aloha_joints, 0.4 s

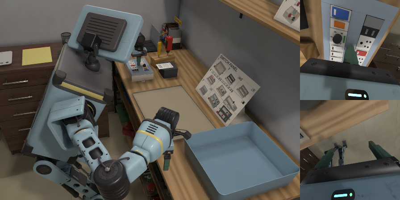R joints 132 72 -92 124 -79 97 -127, 401 -334 193, 0 0 -100, 0 -100 0, 110. L joints 87 88 -64 74 90 -84 -94, 397 688 78, 0 1 -100, -99 -17 0, 0. Torso joints 395. Base. Camera 217 -1066 1027, 13 80 -59, 99 -13 4
[1.514, 1.530, -1.126, 1.291, 1.570, -1.473, -1.646, 0.00, 2.304, 1.256, -1.602, 2.166, -1.386, 1.697, -2.220, 1.00, 0.395, 0.000, 0.000, 0.000]

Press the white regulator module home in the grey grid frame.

[1.585, 1.596, -1.026, 1.409, 1.563, -1.645, -1.586, 0.36, 2.304, 1.258, -1.602, 2.167, -1.386, 1.697, -2.220, 1.00, 0.395, 0.000, 0.000, 0.000]
